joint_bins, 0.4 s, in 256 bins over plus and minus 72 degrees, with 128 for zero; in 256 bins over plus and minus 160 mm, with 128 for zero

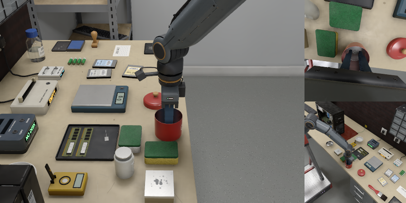R joints -42 41 96 0 42 -48, 517 418 24, 0 0 -100, 100 0 0, 27. Torso joints 592. Camera -253 445 639, 83 2 -56, 2 -100 -1

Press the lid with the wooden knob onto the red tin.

129 121 123 128 140 127 91 128
